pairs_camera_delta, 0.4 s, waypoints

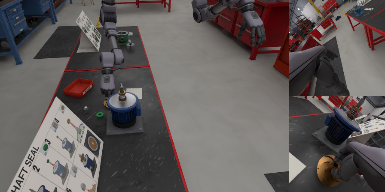R -182 13 1194, 0 82 57, 11 57 -82, 19, tips 15 30 123, 22 66 125, 5 63 125, -12 43 56, -28 40 51. L 513 -278 1059, 1 83 56, -31 -53 79, 96, tips 15 12 123, 26 -105 124, 5 -106 125, -16 -106 122, -40 -102 103. Base. Camera 1520, -1 -83 -56

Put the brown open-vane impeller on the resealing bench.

R: position x=+0 y=+4 z=+2 rotation rx=-0.1 ry=+0.0 rz=+0.1 grip=-14 thumb thumb_x=+4 thumb_y=+31 thumb_z=-14 index index_x=-1 index_y=-18 index_z=-6 middle middle_x=+0 middle_y=-16 middle_z=-7 ring ring_x=+0 ring_y=+0 ring_z=+0 little little_x=+0 little_y=+0 little_z=+0 | L: position x=+0 y=+0 z=+0 rotation rx=+0.0 ry=+0.0 rz=+0.0 | base forward=+0 left=+0 turn_left=+0.0
